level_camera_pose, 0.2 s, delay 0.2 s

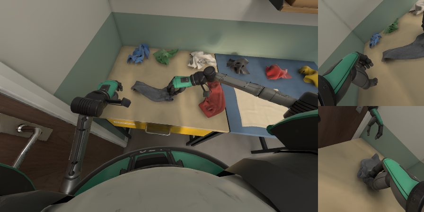R 79 516 357, -35 94 1, -94 -35 4, 4, tips 15 34 125, 20 52 126, 4 53 126, -13 48 122, -27 49 109. L -190 437 294, 0 97 26, 2 26 -97, 41, tips 15 -19 124, 21 -75 125, 4 -75 125, -13 -75 122, -28 -77 109. Base. Head -8 57. Camera 1321, 1 88 47, 100 -1 0
R520629339465594501406465504004t500500500i500500500m500500500r500500500l500500500 L452609323500597526502526403041t500500500i500500500m500500500r500500500l500500500 B500500500 E500500

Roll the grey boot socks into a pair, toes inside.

R519626339475597501403475504000t502523492i499487495m501494497r500499500l499501500 Ll500501500
